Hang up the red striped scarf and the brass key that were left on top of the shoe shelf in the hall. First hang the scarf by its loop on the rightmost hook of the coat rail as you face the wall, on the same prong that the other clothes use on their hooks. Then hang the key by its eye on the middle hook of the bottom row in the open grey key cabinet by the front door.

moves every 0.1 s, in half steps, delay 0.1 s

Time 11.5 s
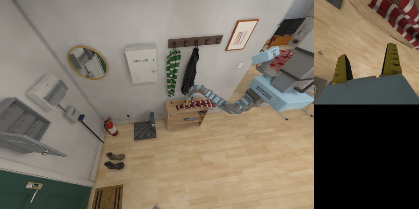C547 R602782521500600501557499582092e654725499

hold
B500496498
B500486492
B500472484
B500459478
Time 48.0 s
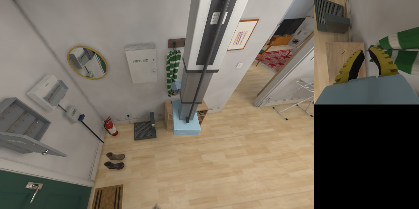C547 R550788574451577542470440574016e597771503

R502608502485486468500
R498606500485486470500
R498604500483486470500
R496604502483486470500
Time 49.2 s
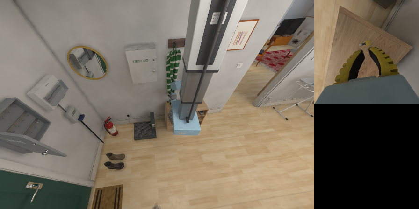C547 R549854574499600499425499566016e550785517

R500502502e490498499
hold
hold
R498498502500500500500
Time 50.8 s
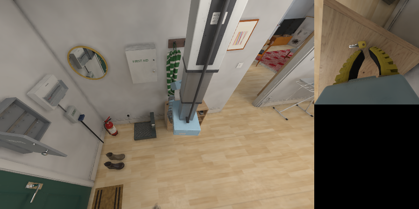C547 R549869575500600500425500567016e546789520

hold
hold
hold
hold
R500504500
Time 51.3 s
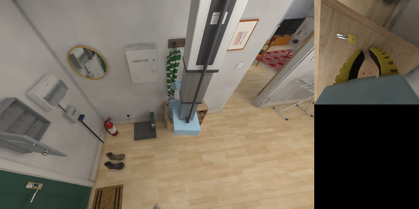C547 R549870575500600500425500567016e546789520

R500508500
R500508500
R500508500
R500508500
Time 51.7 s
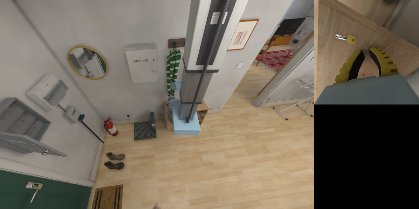C547 R549871575500600500425500567016e546790520

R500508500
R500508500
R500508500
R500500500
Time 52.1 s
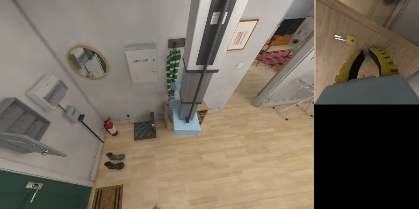C547 R549873575500600500425500567016e545790520

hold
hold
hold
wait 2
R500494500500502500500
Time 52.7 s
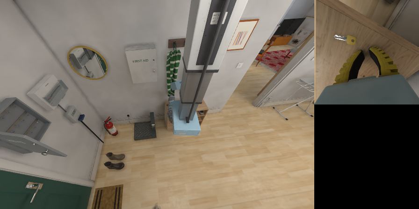C547 R549873575500600500425500567016e546790520

R500488500500504500500
R498482496500508500500
R499480490500512500500
R501490490498510500500
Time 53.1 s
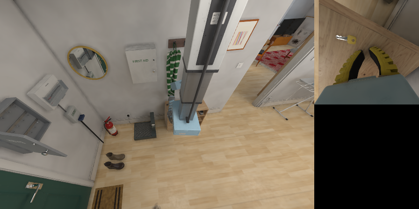C547 R549869574500600501429499570016e547790518

hold
R500498504500500500500
R500500500
hold
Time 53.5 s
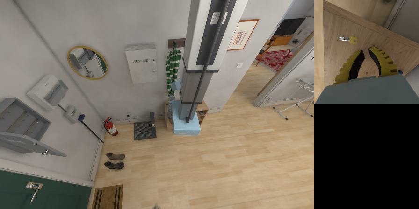C547 R549868574500600500431500572016e546790518

hold
R498500496500504500500
R499500490500508500500
R498500482500516500500
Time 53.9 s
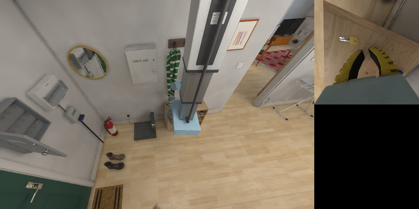C547 R549868573500600500432500573016e547790517

R496498477500524500500
R499498472500528500500
R498500468500530500500
R495498469500530500500
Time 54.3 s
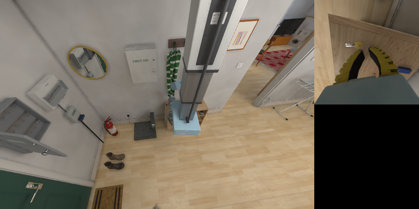C547 R548868568500600500445500583016e550793512

R495498471500528502500
R499506476498524502500
R500512482498518500500e515516492
R497510492
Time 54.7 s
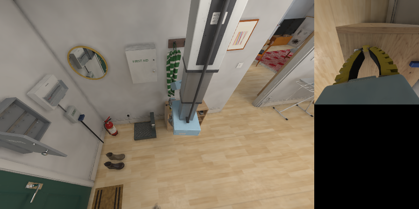C547 R548869561500600500465500594016e556796505

R500510496500504502500
R500506498
R502502500
hold
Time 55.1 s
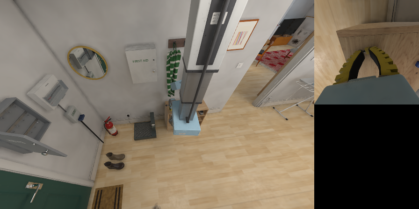C547 R547870561500600500468500595016e556797505

hold
hold
R500504498
R500508500
R500510500
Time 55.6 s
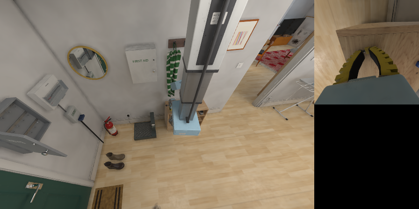C547 R547870561500600500468500595016e556797505

R500508500
R500508500
R500510500
R500510500
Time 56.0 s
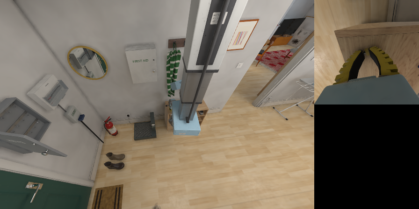C547 R547872561500600500468500595016e556798505

R500500498
hold
hold
hold
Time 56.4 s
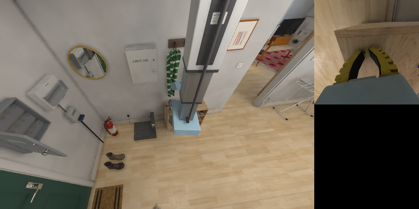C547 R547872561500600500468500595016e556798505

hold
hold
hold
R500502500
R500506498
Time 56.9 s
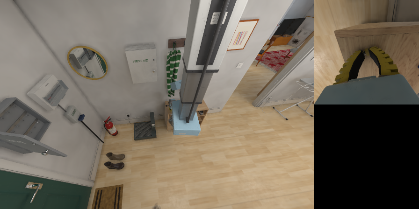C547 R547872561500600500468500595015e556798505

R500508496498500498500
R502508484
R505508468500498500500
R509508457
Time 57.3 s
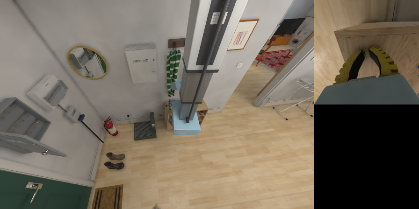C547 R547872560500600500468500595015e556798504

R509508455498498500500
R505508456
R505508456
R505508458496498500500
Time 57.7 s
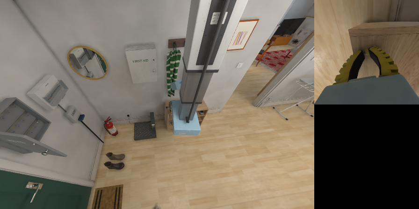C547 R549872550501600501467499594015e568801495

R506510462e522520478
R503508476
hold
hold
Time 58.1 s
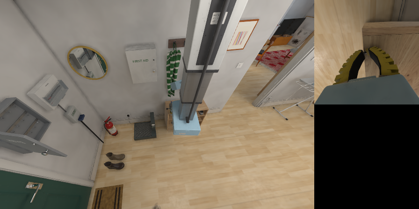C547 R550872545501600501466499594015e572803491

hold
hold
hold
hold
R500500496
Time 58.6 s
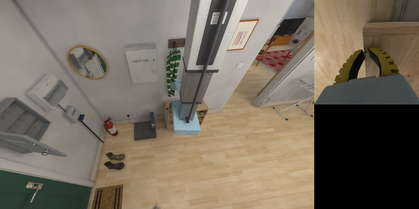C547 R550873545500600500466500594015e572803492

R500494498
R500490502
R500486504500500500510
R500486502
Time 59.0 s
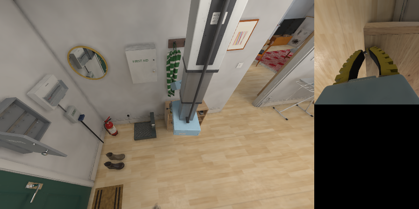C547 R550871545501600500466500594016e572802492

R500488498504500502500
R500488496513500505500
R505492489521500508500
R508498481527500511500e556520434
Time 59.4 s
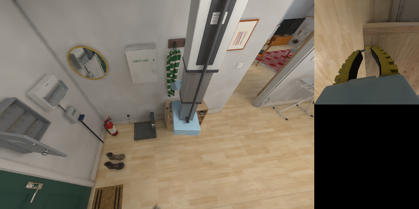C547 R550868544498600507466493594027e578801487

R506496481533500514500e555530421
R504494480533498514500e551526417
R504496480532498516500e544528414
R506496483532500516500e536532409
